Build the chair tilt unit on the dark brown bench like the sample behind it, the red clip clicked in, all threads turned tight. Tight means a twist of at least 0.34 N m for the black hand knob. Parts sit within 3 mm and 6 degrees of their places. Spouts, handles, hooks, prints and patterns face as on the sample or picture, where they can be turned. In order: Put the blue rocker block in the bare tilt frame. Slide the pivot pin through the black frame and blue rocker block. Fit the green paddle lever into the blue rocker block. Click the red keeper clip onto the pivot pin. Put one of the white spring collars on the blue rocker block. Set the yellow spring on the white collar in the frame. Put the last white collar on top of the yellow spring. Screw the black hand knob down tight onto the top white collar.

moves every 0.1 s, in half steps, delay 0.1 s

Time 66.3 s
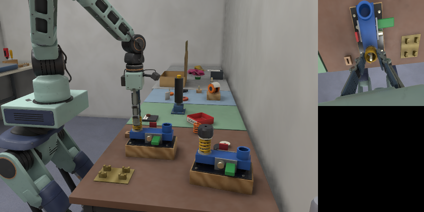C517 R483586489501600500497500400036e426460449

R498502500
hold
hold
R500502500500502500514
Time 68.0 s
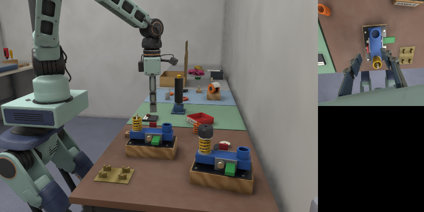C517 R504571492501600501504501400062e439466449

R609516516498488500500
R607530516498488498500
R603544515500488498500
R597556516500488498500
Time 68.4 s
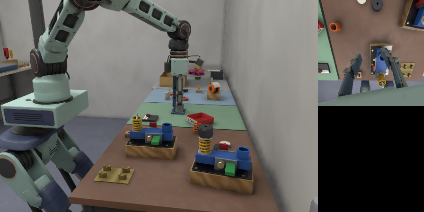C517 R528576496500600500513500401062e459480453

R591566515499490496500
R587570515499490496500
R585570512500490498500
R580564509500490498500
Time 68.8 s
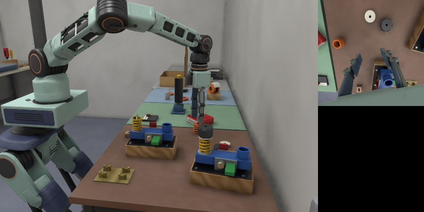C517 R549592500499600500521501402062e475498461

R559548508499492496500
R540532505
R520516503501498496500
hold
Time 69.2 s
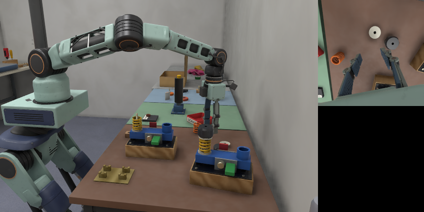C517 R558599501499600500525500403062e481507467

hold
hold
B501500500
B510499501
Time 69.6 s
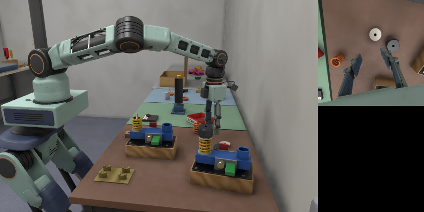C517 R559600501500600500526500403062e481507466

B523498501
B533497502
B532497502
R500500500 B520498501
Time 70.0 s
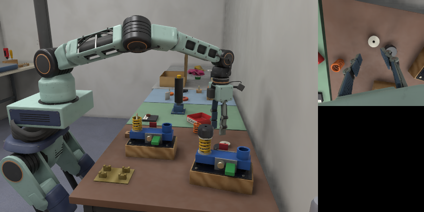C517 R569600499500600500526500403062e493507464

hold
hold
hold
hold
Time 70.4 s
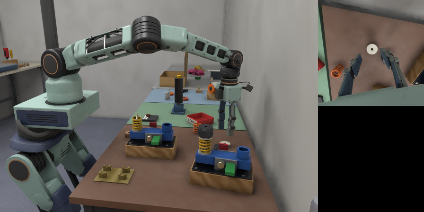C517 R572599498500600500526500403062e494507463

hold
R500502500
R501514496
R503528494
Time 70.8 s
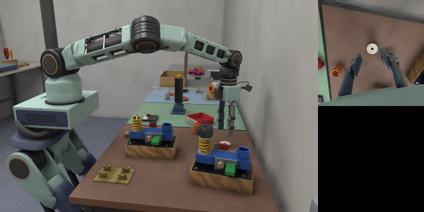C517 R572601498500600500526500403062e494507463

R503536494
R501538496
R500536498
R500534500
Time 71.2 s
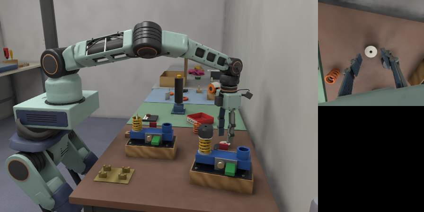C517 R572610497500600500526500403062e496512463

R500530502
R500522500
R500512500
R500504500
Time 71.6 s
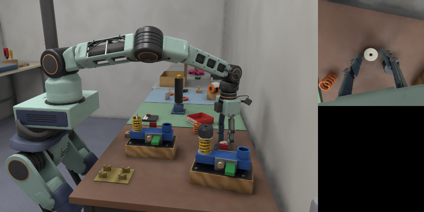C517 R572614497500600500526500403062e496515463

hold
R500500500500500500475
hold
hold
hold
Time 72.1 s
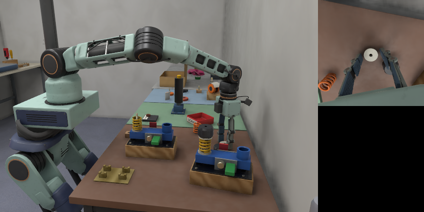C517 R572614497500600500526500403042e496515463

hold
hold
R500500500500500500493
R500500500500500500504
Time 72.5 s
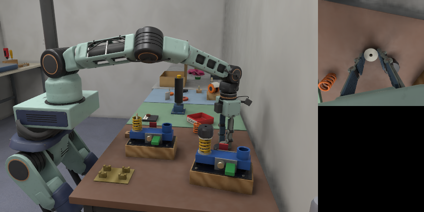C517 R572614497500600500526500403041e496515463

hold
hold
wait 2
R496478499
R490454498
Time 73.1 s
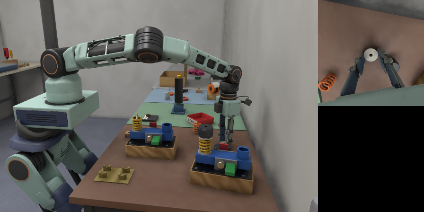C517 R572612497500600500526500403041e496514463

R464434496
R436430493
R417432490
R406438490
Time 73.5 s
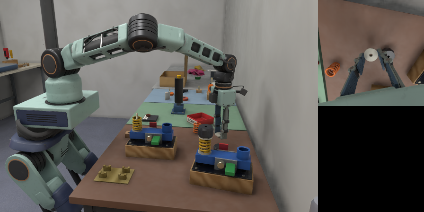C517 R560598496502600500526500403041e487498455

R404442492
R402442491
R402442489
R400444489
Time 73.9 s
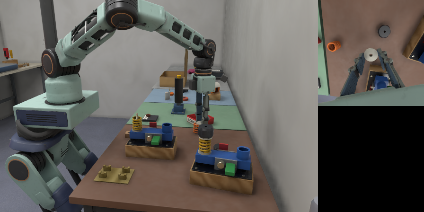C517 R542587494502600500526500403041e472482447

R400442489499500504500e419430488
R402444491
R402448491
R400454489
